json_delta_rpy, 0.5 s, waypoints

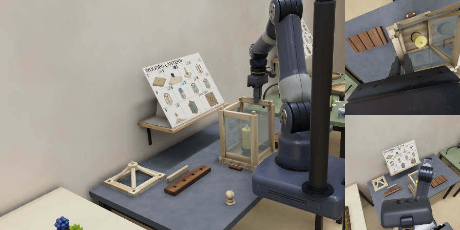R 370 -281 991, 5 0 -100, 0 100 0, 13. Base. Camera -384 1112 1462, 65 -70 -31, -75 -65 -9

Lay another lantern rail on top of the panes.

{"arm": {"position": {"x": 1.8, "y": -0.6, "z": -19.8}, "rotation": {"roll": 0.2, "pitch": 2.7, "yaw": 0.0}, "grip": 0.00}, "base": {"forward": 0.0, "left": 0.2, "turn_left": 0.0}}
